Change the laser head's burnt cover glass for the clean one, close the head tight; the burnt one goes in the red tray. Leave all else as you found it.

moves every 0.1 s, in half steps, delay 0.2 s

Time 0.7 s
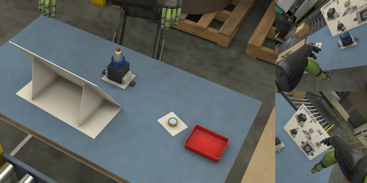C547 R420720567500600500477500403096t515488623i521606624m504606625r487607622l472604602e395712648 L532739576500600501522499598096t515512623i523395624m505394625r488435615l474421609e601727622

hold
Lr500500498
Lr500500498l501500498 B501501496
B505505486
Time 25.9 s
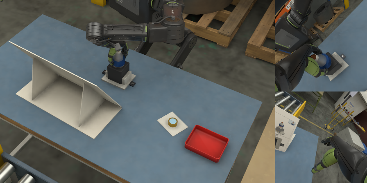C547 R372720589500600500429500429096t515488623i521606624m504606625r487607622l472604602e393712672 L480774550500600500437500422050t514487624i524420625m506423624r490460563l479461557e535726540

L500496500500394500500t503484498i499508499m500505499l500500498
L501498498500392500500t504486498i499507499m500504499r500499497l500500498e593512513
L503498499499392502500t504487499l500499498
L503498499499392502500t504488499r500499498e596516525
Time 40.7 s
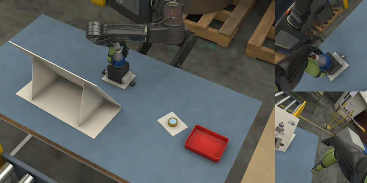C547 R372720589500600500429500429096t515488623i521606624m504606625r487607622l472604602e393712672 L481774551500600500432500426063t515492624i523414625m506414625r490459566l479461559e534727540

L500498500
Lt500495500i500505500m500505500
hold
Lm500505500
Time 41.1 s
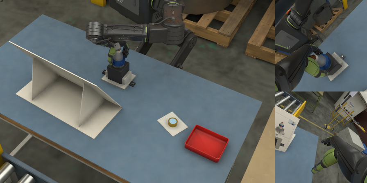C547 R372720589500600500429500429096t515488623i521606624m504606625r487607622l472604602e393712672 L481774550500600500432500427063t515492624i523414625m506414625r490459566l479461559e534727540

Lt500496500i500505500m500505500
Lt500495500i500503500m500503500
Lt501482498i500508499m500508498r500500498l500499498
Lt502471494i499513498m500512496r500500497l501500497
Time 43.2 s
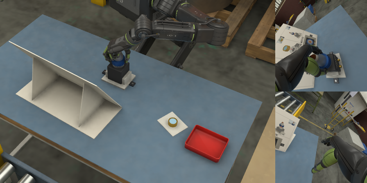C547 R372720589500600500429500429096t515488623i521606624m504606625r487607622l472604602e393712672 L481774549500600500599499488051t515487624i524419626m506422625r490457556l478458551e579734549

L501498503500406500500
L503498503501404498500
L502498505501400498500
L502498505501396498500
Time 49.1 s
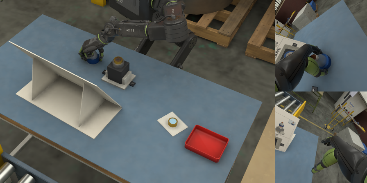C547 R372720589500600500429500429096t515488623i521606624m504606625r487607622l472604602e393712672 L450799578500600500599500488055t515489625i524419625m506421626r490457556l478458551e537724540

Lt500502500i500498500m500496500r500502506l501502505
Lt500499500r500501504l500501503
L502486501r500500503l500500502
L502466501r500500502l500500502
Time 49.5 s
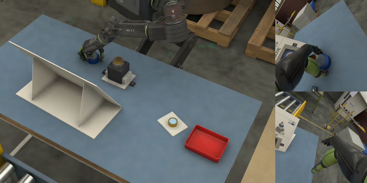C547 R372720589500600500429500429096t515488623i521606624m504606625r487607622l472604602e393712672 L450799579500600500599500488066t515494625i524413626m506413626r490460560l479461555e537724540

L501438503r500500502
L501414503r500500502e519456517
L502400501r500500502l501500502e524454519
L505396498r500500502e527462518
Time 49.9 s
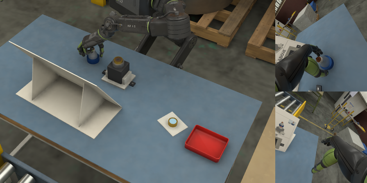C547 R372720589500600500429500429096t515488623i521606624m504606625r487607622l472604602e393712672 L450790578500600500599500488064t515493625i524414626m506414626r490460563l478461557e539721541

L519404487501496498500r500500502e539476515
L539418467501488498500l500500501
L555440450500484500500l500500501
L567464438500480500500
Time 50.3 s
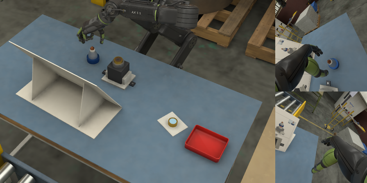C547 R372720590500600500429500429096t515488623i521606624m504606625r487607622l472604602e393712672 L453769576500600500600500490064t515493625i524414626m506414626r490460565l479461559e546713545

L574480432500478500500
L576486431500478500500e583540515
L573492434498480499500
L570498437499480497500
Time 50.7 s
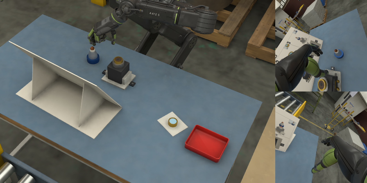C547 R372720589500600500429500429096t515488623i521606624m504606625r487607622l472604602e393712672 L467762562499600500600501505064t515493625i524414626m506414626r490460566l479461559e564719547

L555510450499484497500
L533524469498490499500
L514526489498496499500
L503512499
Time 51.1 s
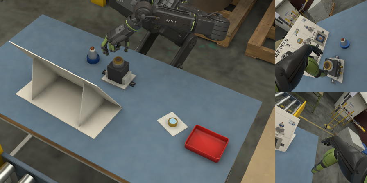C547 R372720589500600500429500429096t515488623i521606624m504606625r487607622l472604602e393712672 L480763550500600500598500518064t515493625i524414626m506414626r490460566l479461559e578729550

hold
hold
hold
hold
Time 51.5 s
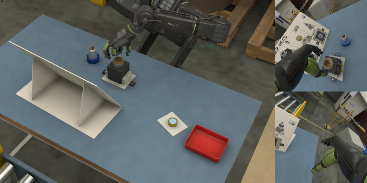C547 R372720589500600500429500429096t515488623i521606624m504606625r487607622l472604602e393712672 L481766549500600500598500519064t515493625i524414626m506414626r490460566l479461559e580732550

L501508503t500496500i500504500m500505500
L501520503
L501524503i500504500m500505500
L501522503t500496500i500504500m500503500
L501518503t500501500i500500499m500501500
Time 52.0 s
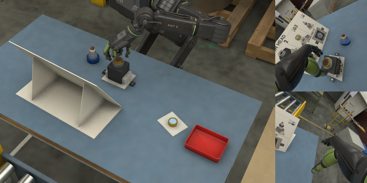C547 R372720589500600500429500429096t515488623i521606624m504606625r487607622l472604602e393712672 L481769549500600500598500519057t515490625i524417626m506418626r490460566l479461559e580733550

L499514502500498500500t500495500i500503500m500504499r500500499
Lt500498500m500501500r500500501
Lt500494499i500504500m500503499r500500499
L501498503t500499500i500501500m500499500r500500501
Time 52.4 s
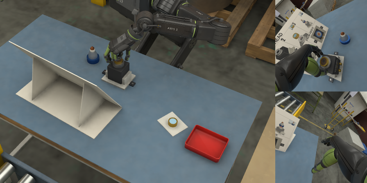C547 R372720589500600500429500429096t515488623i521606624m504606625r487607622l472604602e393712672 L481773549500600500598500520052t515487625i524419625m506421625r490460566l479461559e580734550

hold
Lt500502500i500499500
hold
Lt500494500i500506500m500506500
Lt500488500i500512500m500512500
hold
Lt500496500i500501500m500501500r500500499
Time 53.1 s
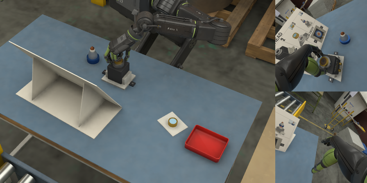C547 R372720589500600500429500429096t515488623i521606624m504606625r487607622l472604602e393712672 L481773549500600500598500520048t515485624i524422625m506422625r490460567l479461560e580734550

Lt501492498i499502499m500500499r500500497l500500498
Lt502487496i499505498m500502498l501500497
L499496502t501488497i499507498r500500497
L499486502t501487497i499509498m500505499r500500497l501499497
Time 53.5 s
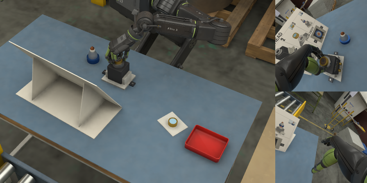C547 R372720589500600500429500429096t515488623i521606624m504606625r487607622l472604602e393712672 L481773549500600500598500520033t515477624i524428625m506430625r490460565l479461559e580734550

L499472502r500500497
L506450496500496500500r500500497l500500498
L518436484500488500500t502490498i499508499m500503499r500500497l500500498e508486508
L543446462500474500500t501492499i499507499m500502500l500500498e522504514
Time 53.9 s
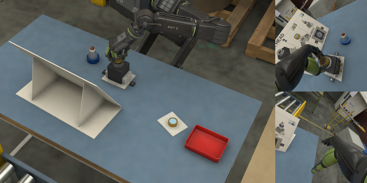C547 R372720589500600500429500429096t515488623i521606624m504606625r487607622l472604602e393712672 L481769548500600500598500520031t515475624i524428625m506431624r490460561l479460555e580734550

L564468441500460500500r500499497l500499498e533524519
L575492428500454500500l500499498
L578508423501452498500t502489498i499507499m500503499
L578516423501450498500t502487497i499508498m500504498r499499499l500499499
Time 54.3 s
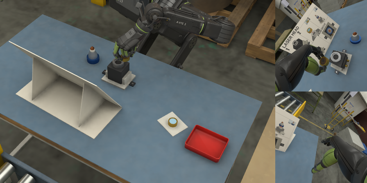C547 R372720589500600500429500429096t515488623i521606624m504606625r487607622l472604602e393712672 L491760538499600500591501541031t515476624i523429625m506431625r490460558l479460553e585735553

L578520423499450497500l500499499
L577520425498450499500t502486497i499510498m500505499
L577518425498450499500r500499499
L578520423499450497500
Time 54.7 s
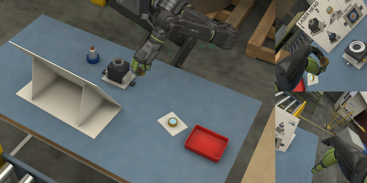C547 R372720589500600500429500429096t515488623i521606624m504606625r487607622l472604602e393712671 L508764521500600501571500571031t515476624i523429625m507432624r490459557l478458551e591746557

L578520423499450497500
L575518424498450499500
L577518425498450499500
L577518425498450499500
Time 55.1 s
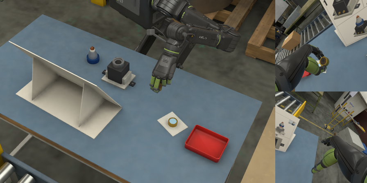C547 R372720589500600500429500429096t515488623i521606624m504606625r487607622l472604602e393712672 L524768505500600501541499591030t515476624i524429625m507432625r490458556l478458551e595751560

L578518423499450497500
L576518422499452497500
L575518424498452499500
L574520426498452499500
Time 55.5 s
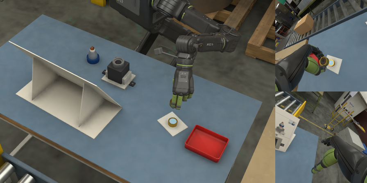C547 R372720589500600500429500429096t515488623i521606624m504606625r487607622l472604602e393712672 L541773488500600501505499600030t515476624i524429625m507432625r490458556l478458551e595752561

L574520428498452499500
L568524431498456499500
L559530441499460497500
L543534458497472497500
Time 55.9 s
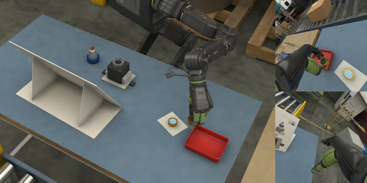C547 R372720589500600500429500429096t515488623i521606624m504606625r487607622l472604602e393712672 L556778472499600501470499596030t515476624i524429625m507432625r490458556l478458551e592748557

L524534476496484498500
L510520491
L503504499t503490498i499507499m499503499r500499499
hold
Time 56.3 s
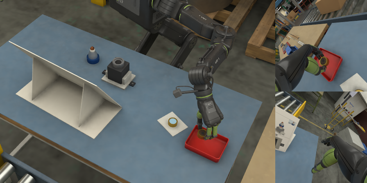C547 R372720589500600500429500429096t515488623i521606624m504606625r487607622l472604602e393712672 L564785463500600500454500589030t515476624i524429625m507432625r490458556l478458551e588745554

hold
Lt501490498
hold
hold
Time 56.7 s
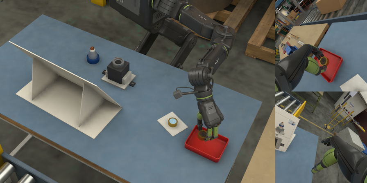C547 R372720589500600500429500429096t515488623i521606624m504606625r487607622l472604602e393712672 L564785463500600500454500589031t516476624i524428626m506432625r490457556l478458551e588745554

hold
hold
hold
L500496504
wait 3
L513512501
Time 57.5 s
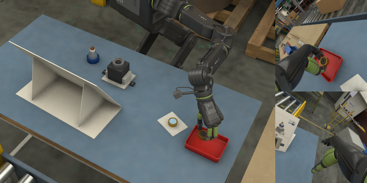C547 R372720589500600500429500429096t515488623i521606624m504606625r487607622l472604602e393712672 L564785463500600500454500589031t516476624i524429626m506432625r490457556l478458551e588745554

L522530499500498500500
L520542500
L508542501500500500500t500490498
L503534503
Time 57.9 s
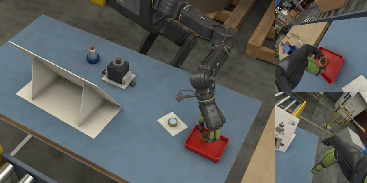C547 R372720589500600500429500429096t515488623i521606624m504606625r487607622l472604602e393712672 L567790463500600500453500588031t516476624i524429626m506432625r490457556l478458551e589746555

L501524503
L501510503
hold
hold
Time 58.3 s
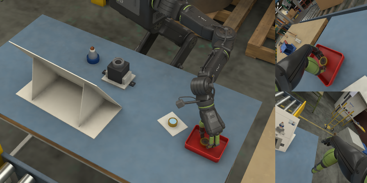C547 R372720589500600500429500429096t515488623i521606624m504606625r487607622l472604602e393712672 L568797463500600500453500588031t515476624i523429626m506432625r490457556l478458551e589747555

hold
Lt501495499i500504499m500501499
Lt500499500i500500501m500500501
Lt500502500i500498500m500498500
Lt500504500i500496500m500496500
Lt500507500i500493499m500492500r500501502l500501501
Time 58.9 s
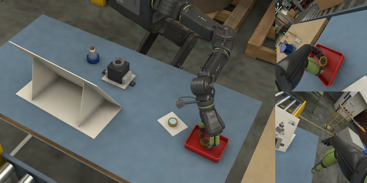C547 R372720589500600500429500429096t515488623i521606624m504606625r487607622l472604602e393712672 L568797463500600500453500588032t514477624i524428626m506432625r490457556l478458551e589747555

Li500495499r500502506l501503503
L498496504i500498500r500501504l500501504
Lr500503504l500501503
L498484504500502500500m501499500r500501505l500499504
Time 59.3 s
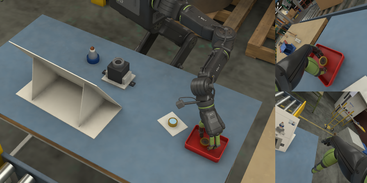C547 R372720589500600500429500429096t515488623i521606624m504606625r487607622l472604602e393712672 L568798463500600500453500588045t514483624i524422625m506424625r490459559l478460553e589747555

L498462505500504500500l501501505
L485444513500524500500
L469436526500554500500r500500502
L455442537498578499500
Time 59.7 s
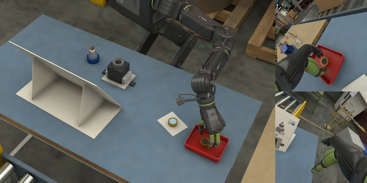C547 R372720589500600500429500429096t515488623i521606624m504606625r487607622l472604602e393712672 L567793463500600500456500590046t514484624i524423626m506423625r490460564l479461558e590747555

L448460543498590499500r500500501
L446478544500594500500
L444488543499596502500e507514510
L446496544499596502500e498508499
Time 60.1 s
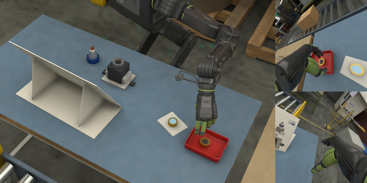C547 R372720589500600500429500429096t515488623i521606624m504606625r487607622l472604602e393712672 L558783471501600500513500599046t514484624i524423626m507423625r490460566l479461559e595751560

L444500543500598500500
L446504544500596500500
L446512544502594501500
L455518537501578503500
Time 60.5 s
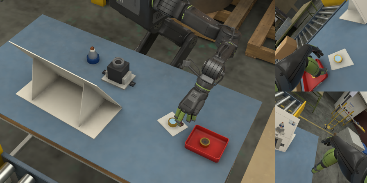C547 R372720589500600500429500429096t515488623i521606624m504606625r487607622l472604602e393712672 L546783479501600500574500567046t514484624i524423626m507423625r490460566l479461559e596752561

L469526526499554502500
L484526517500530500500
hold
L498500504502502501500
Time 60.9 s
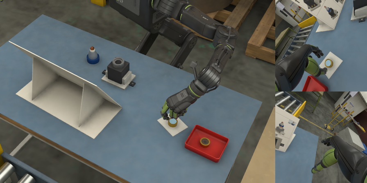C547 R372720589500600500429500429096t515488623i521606624m504606625r487607622l472604602e393712672 L538788486500600499597500523046t514484624i524423626m507423625r490460566l479461559e592748557

hold
hold
hold
L502512501t501502500i500498500m500498500
L503526499
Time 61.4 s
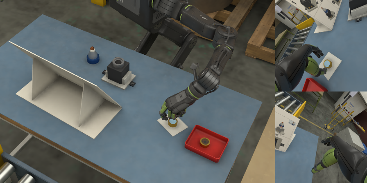C547 R372720589500600500429500429096t515488623i521606624m504606625r487607622l472604602e393712672 L537789486500600500598500520046t514484624i524423626m507423625r490460566l479461559e591747556

L502530501
L502526501
L501522503
L501518503
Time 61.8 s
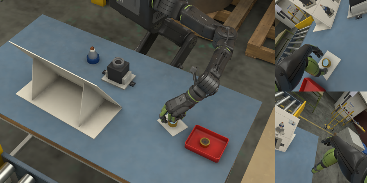C547 R372720589500600500429500429096t515488623i521606624m504606625r487607622l472604602e393712672 L538793486500600500598500520050t515486624i524421626m507421625r490460566l479461559e591748556

hold
L501500503
hold
hold
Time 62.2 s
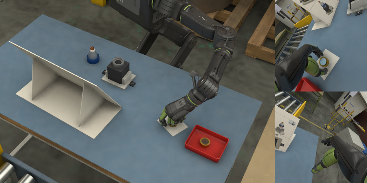C547 R372720589500600500429500429096t515488623i521606624m504606625r487607622l472604602e393712672 L538798486500600500598500520050t515486624i524421626m507421625r490460566l479461559e591748556

Lt500487500i500512500m500512500
hold
Lt500498500i500502500m500502500
Lt500495499i499502499m500501499r500500499l500500499
Lt501489497i499505498m499502498r500500497l500500498
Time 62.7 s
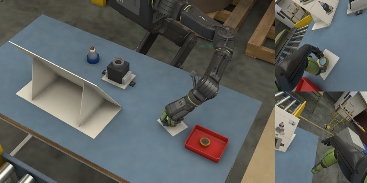C547 R372720589500600500429500429096t515488623i521606624m504606625r487607622l472604602e393712672 L538798486500600500598500520033t515478625i524429626m507430625r490460566l479461559e591748556

Lt501484496i499509498m499508498l501500497
L495486507t501486497r500500497
L491466511i499509498m500505499r500500497l501499497
L477448527t501490498i499508498m500503499r500500497
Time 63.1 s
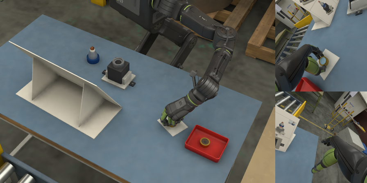C547 R372720589500600500429500429096t515488623i521606624m504606625r487607622l472604602e393712672 L538798486500600500598500520031t515475624i524428625m506431624r490460563l479461557e591748556

L458438549t501492499i499507499m500502500r500500497l500500498
L445442565r500500497l500500498
L438448571t501490498l500500498
L434454574t501488498i499508499m500504499r500499498l500499498
